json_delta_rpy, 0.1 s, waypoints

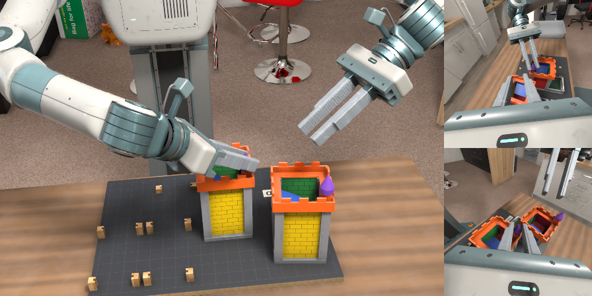R 629 166 201, -41 69 -59, 86 51 0, 23. L 653 281 268, 29 -76 -58, -93 -36 1, 30. Camera 1378 104 753, -82 2 -57, 6 100 -5

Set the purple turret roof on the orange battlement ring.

{"right": {"position": {"x": 0.6, "y": 0.1, "z": 0.0}, "rotation": {"roll": -0.2, "pitch": -0.1, "yaw": -0.6}, "grip": 0.31}, "left": {"position": {"x": 0.0, "y": -0.7, "z": -0.1}, "rotation": {"roll": 0.1, "pitch": 0.1, "yaw": 0.1}}}
